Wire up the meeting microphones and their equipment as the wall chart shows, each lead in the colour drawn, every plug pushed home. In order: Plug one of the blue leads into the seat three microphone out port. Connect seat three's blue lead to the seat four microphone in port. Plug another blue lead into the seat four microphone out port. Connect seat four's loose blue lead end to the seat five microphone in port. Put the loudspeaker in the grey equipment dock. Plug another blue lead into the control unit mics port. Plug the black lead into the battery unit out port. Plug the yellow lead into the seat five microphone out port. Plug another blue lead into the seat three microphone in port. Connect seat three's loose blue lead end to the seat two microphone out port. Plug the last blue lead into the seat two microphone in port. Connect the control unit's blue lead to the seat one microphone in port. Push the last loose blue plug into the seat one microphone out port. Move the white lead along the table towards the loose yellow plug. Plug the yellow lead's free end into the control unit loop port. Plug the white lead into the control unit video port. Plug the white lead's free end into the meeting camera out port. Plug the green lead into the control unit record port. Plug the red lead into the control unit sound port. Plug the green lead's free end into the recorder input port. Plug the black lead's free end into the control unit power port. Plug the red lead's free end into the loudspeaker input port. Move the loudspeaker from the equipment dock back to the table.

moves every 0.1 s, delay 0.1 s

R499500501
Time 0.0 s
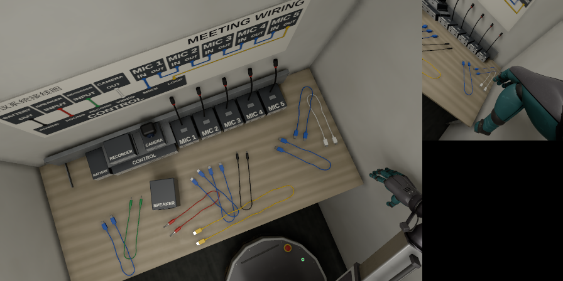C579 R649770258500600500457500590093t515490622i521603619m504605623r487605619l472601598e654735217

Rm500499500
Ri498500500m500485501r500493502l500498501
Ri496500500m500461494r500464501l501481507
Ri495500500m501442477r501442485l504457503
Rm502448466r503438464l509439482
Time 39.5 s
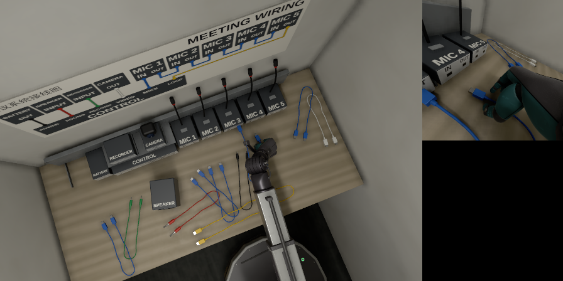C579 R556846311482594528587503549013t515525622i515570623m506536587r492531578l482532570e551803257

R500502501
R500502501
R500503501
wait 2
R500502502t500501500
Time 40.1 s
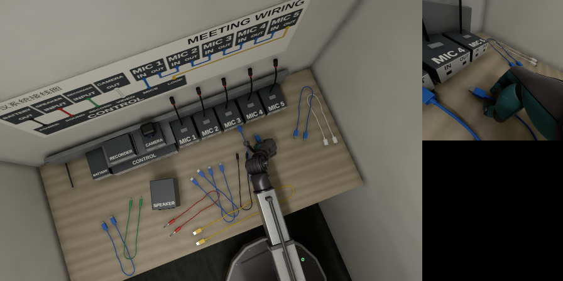C579 R556847311481594528587503549013t515525622i515570623m506536587r492531578l482532570e551803257

R499500503500500500500t501507498i501494499m500499498r500499498l501500499
R498499505t501513497i501488498m500498496r500499496l501499496
R497499505t502514496i502486497m500498496l502499496
R498500505t499494502i499506501m500501502r500500501l500501502
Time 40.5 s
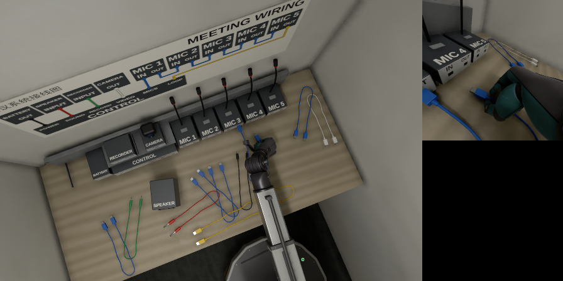C579 R556847312481594528587503549000t516533620i516562622m506535584r492531576l482532568e551803258

R498500505m500501503l500501502
R498500505t499489503
R497500505m500501501l500500502
R497500505i500501500
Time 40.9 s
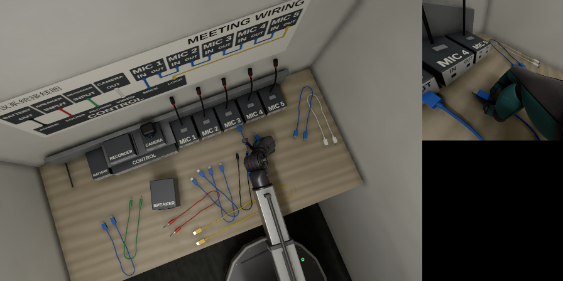C579 R554847314481594528587503549012t515526622i515570623m506536587r492531578l482532569e550803260

R498500505
R498500504
R498500504
R498500504
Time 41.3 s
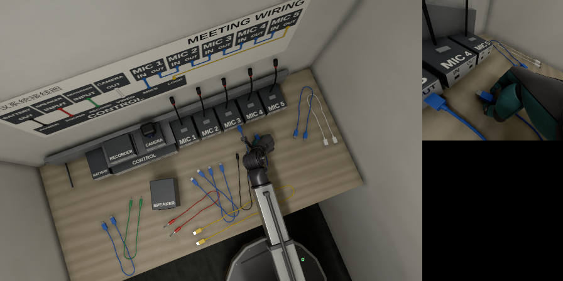C579 R553847316481594528587503549013t515525622i515570623m506537587r492531578l482532570e549803262

hold
hold
hold
R499500501
R498500503500501500500
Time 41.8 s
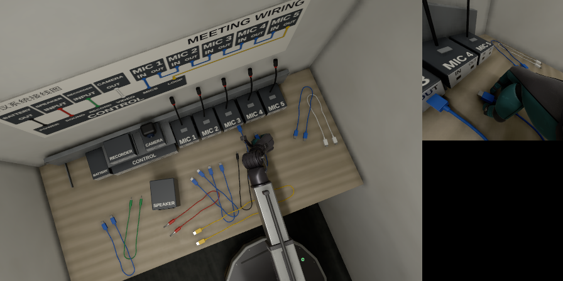C579 R553847316481594528587503549013t515525622i515570623m506537587r492531578l482532570e548803262

R498500503500502500500
hold
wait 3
R500499501
hold
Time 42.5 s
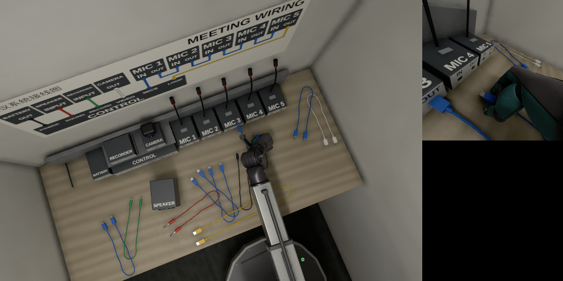C579 R552847317482594529588503547013t515525622i515570623m506537587r492531578l482532570e547803263

hold
R500500500
hold
Rt500502500i500499500
Rt500505500i500495500
Rt500505500
Rt500505500i500495500
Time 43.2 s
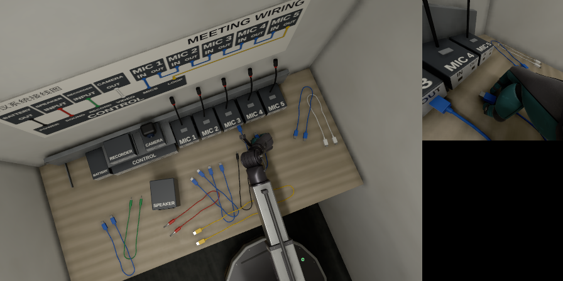C579 R552847317482594529588503547009t515528622i515567623m506537587r492531578l482532570e547803263

Rt500504500i501496499
Rt500504500i501495499
Rt500504500i500498500
Rt500500499i499506501
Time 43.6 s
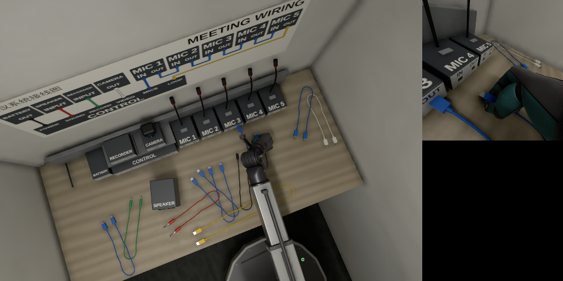C579 R552847317482594529588503547003t515532622i516563622m506537587r492531578l482532570e547803263

Rt501511496i501495499m500499498r500500498l500500499
Rt502521490i503481494m500498496r500499496l501499497
Rt504530486i506469489m500498496l502499496
Ri505471489m500498496r500499496l502499496
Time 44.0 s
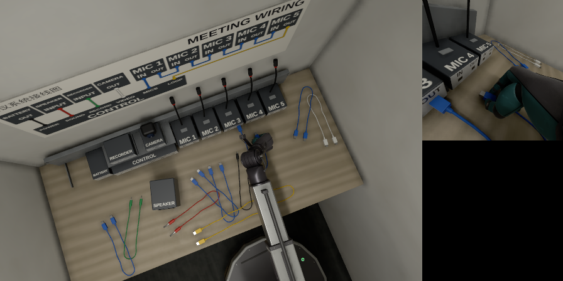C579 R552847317482594529588503547000t515537620i516563622m506535584r492531576l482531568e547803263

Rm500498496r500499496l502500496
Rt503526487m500498496r500499496l501499496
Rm500499496r500499496l501499496
Rm500499496r500499496l501499501
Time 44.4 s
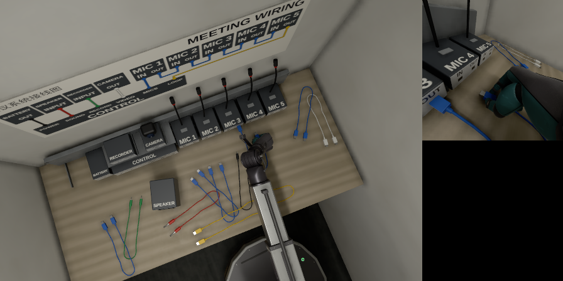C579 R552847317482594529588503547000t516538621i516563622m506533580r492530573l484531563e547803263

hold
hold
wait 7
R499489501500503500500
R497480503501505499500
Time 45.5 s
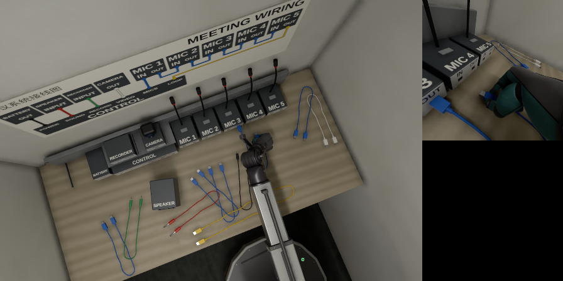C579 R552846317482594529588503547000t515538621i516563622m506533577r492529571l484529563e547802264

R492485511501507498500
R488497519501508498500
R488504521500507498500
R492505516500505498500
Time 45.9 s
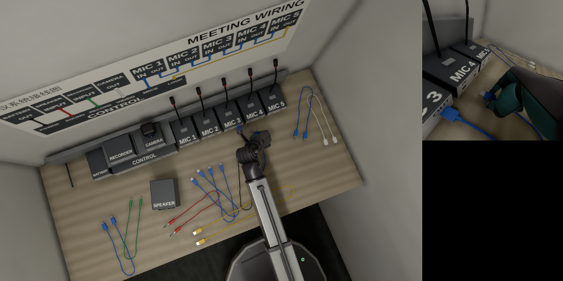C579 R549842322487594532593500537000t515538621i516563622m506533577r492529571l484529563e539799271

R497503508
hold
hold
hold
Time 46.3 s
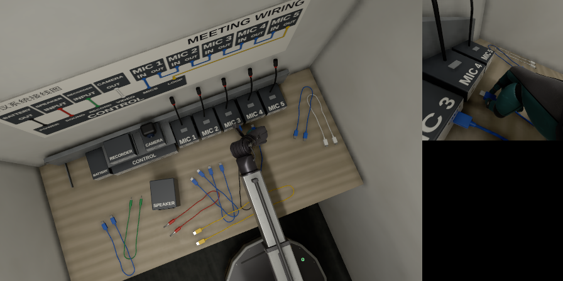C579 R547843325490594532594499535000t515538621i516563622m506533577r492529571l484529563e537800273

hold
R499499501
R498499503
R498499504499501500500
R498500504499502500500
R498500504499502500500
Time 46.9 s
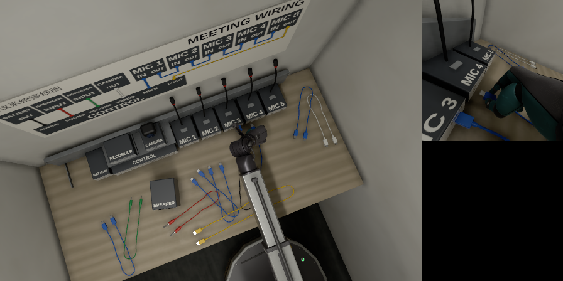C579 R547843326490594531594499534000t515538621i516563622m506533577r492529571l484529563e536800275

R498500504
R498499504499501500500
R498499504
R499500505
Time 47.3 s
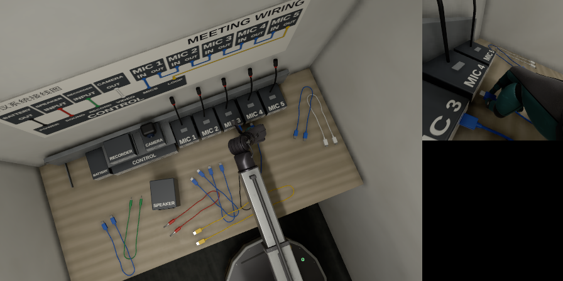C579 R546842328491595530595499532000t515538621i516563622m506533577r492529571l484529563e535799278

R499500504
R499500504
R499500503
R499500503
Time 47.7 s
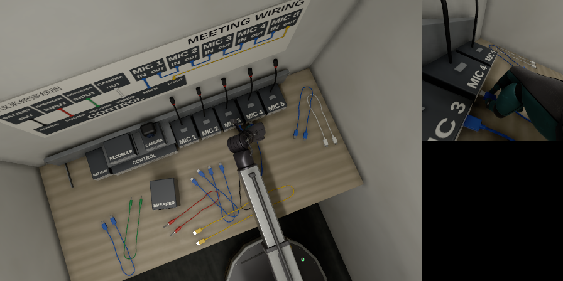C579 R545842329491595530595499532000t515538621i516563622m506533577r492529571l484529563e534799279

R499500503
R499500503
R499500504500501500500
R499500504500502500500
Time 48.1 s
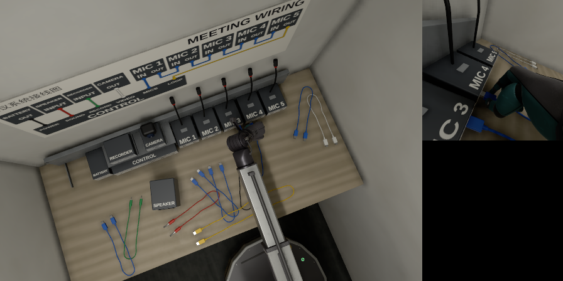C579 R545843330491595530595499532000t515538621i516563622m506533577r492529571l484529563e534799280

R499500505500502500500
R499501505500502500500
R498501506500503500500
R498501506500503500500
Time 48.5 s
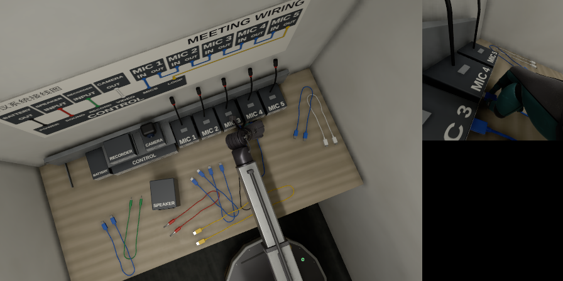C579 R544842332492595531596499529000t513538621i516563622m506533577r492529571l484529563e533799282

R497501507500502500500
R497501508500501500500
R497501508
R497501507
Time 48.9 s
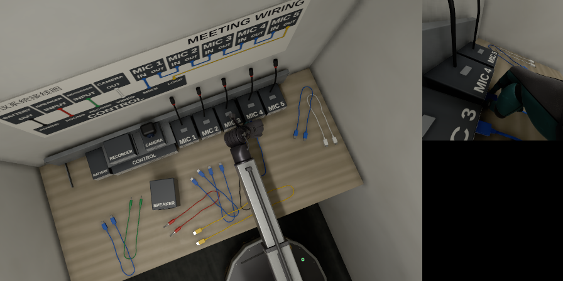C579 R544843333493595530597499525000t511538620i516564622m506533577r492529571l484529563e531799285

hold
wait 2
R498501503t504513495i502485496r500500499l500500501
R499501502t501500500i500499500r500499500l501500500
R499501502t500499500i500501500r500500499l501500500
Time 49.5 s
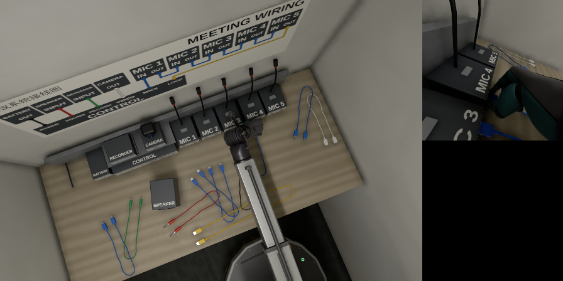C579 R544843334493595531597499525000t510538620i515565623m506533576r492529571l484529563e531799285

R499501501500500500500t500499500r500500499l501500500
Rt500499500i500499500l500500501
R500499499t500499500i500500499l500500501
R501494497t500495500i500504500m500500501r500501500
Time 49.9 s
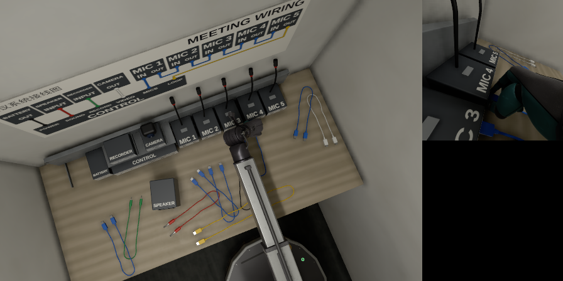C579 R543843334493595531597499525000t510537620i515567623m506533576r492529571l484529562e531799286

R501487495t502490501i500507500m500501503r499501503l500500502
R501482494t504490501i500508500m500502507r499502505l499502506
R501482495t504493501i500504500
R501488497i499500500m500503506
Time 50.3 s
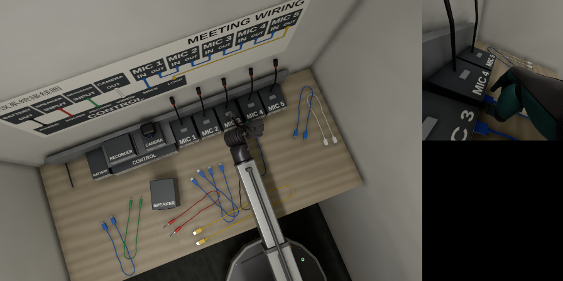C579 R544836332493595531597499525012t513527621i515574623m506534582r492530576l483530567e531794283

Ri500498500m500501503r500501502l500501502
Ri500497500m500501503l500501502
Ri500497500m500501502
R501499498t501499500l500501502
R505495488
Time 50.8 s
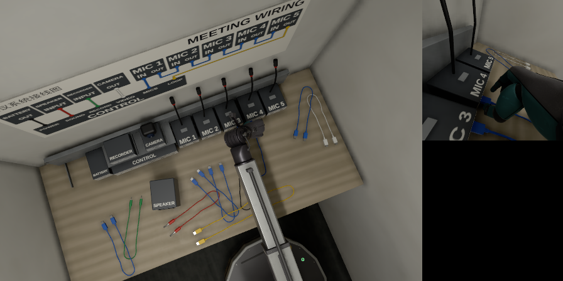C579 R544835331493595531597499525013t514526622i515571623m506536586r492531578l482531569e531793283

R509489477
R513484466
R515481460
R515481459
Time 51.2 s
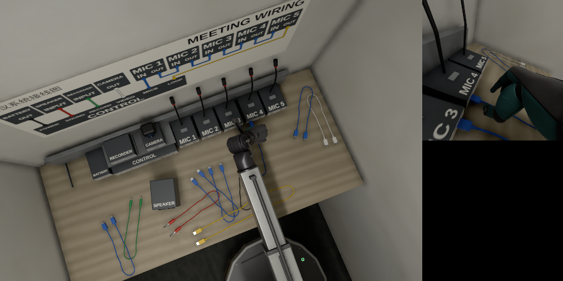C579 R548830321493595531597499525014t515525622i515570623m506536587r492532578l482532570e536788270

R514483462
R512486469
R509489476
R505494487
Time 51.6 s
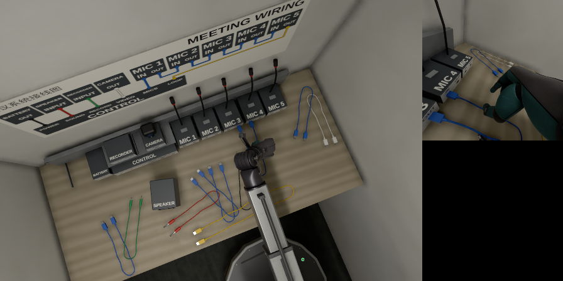C579 R554823306493595531597499525014t515525622i515570623m506536587r492532578l482532570e541783257

R502498496
hold
hold
hold
hold
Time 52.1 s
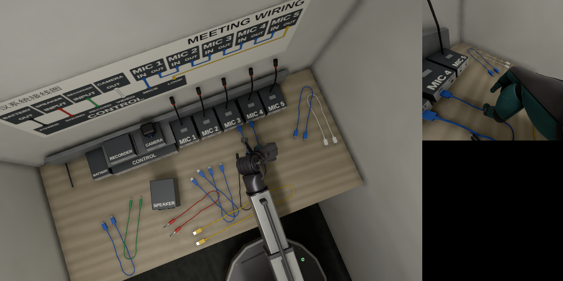C579 R554822304493595531597499525014t515525622i515570623m506536587r492532578l482532570e542782256

R500498501
R500494501
R500490500e501490500
R501486500e501485499
R501482501e501481500
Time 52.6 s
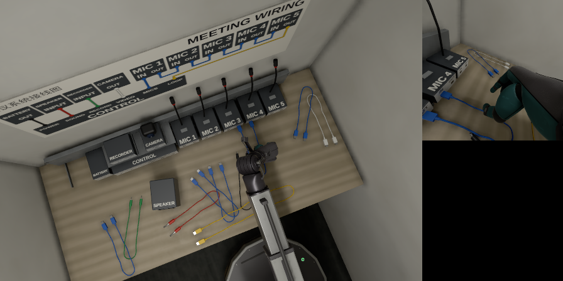C579 R554819304493595531597499525014t515525622i515570623m506536587r492532578l482532570e542778256

R500479501e500478500
R500475500e499476500
R500473500e500474500
R500476501e500476500
